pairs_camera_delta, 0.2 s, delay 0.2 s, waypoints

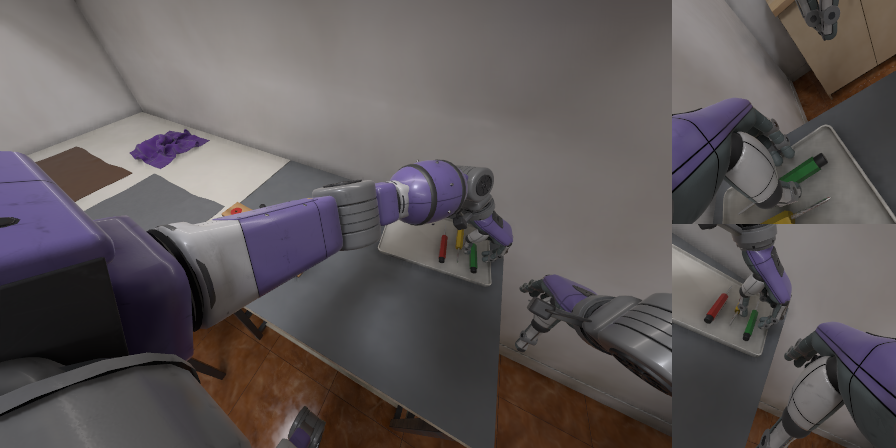R 344 164 405, 0 66 75, 57 -62 54, 96, tips 15 -12 123, 21 106 124, 4 106 125, -13 107 122. L 366 75 579, 2 62 79, -93 -27 23, 27, tips 15 -26 125, 24 -68 126, 6 -68 126, -10 -40 66. Base. Head 34 49. Camera 1327, 0 -66 -75

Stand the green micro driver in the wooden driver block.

R: position x=+0 y=+0 z=+0 | L: position x=+2 y=+2 z=+3 rotation rx=+0.1 ry=+0.0 rz=+0.0 grip=+1 thumb thumb_x=+0 thumb_y=+1 thumb_z=-1 index index_x=+0 index_y=+0 index_z=+0 middle middle_x=+0 middle_y=+0 middle_z=-1 ring ring_x=+0 ring_y=+0 ring_z=+0 | base forward=-1 left=+0 turn_left=+0.0 | head pan=-0.1 tilt=+0.0
